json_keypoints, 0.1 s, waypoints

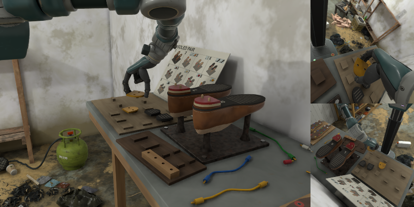R 445 -15 955, 0 0 -100, -55 84 0, 57, tips 15 11 125, 24 83 126, 7 83 125, -10 41 59, -22 41 53. Base. Camera 51 -860 1226, 46 83 -32, 87 -49 0
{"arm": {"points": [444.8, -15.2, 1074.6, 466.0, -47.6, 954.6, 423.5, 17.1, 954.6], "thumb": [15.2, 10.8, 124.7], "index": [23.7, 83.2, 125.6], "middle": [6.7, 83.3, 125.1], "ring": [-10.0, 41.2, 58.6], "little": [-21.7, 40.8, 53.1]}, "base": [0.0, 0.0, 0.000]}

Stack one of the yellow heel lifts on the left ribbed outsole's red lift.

{"arm": {"points": [468.9, -53.0, 1112.1, 463.1, -83.1, 991.9, 475.1, -21.6, 992.3], "thumb": [15.9, 17.9, 124.3], "index": [23.0, 80.0, 125.5], "middle": [6.6, 80.1, 124.6], "ring": [-10.0, 41.3, 58.4], "little": [-21.4, 40.8, 53.0]}}
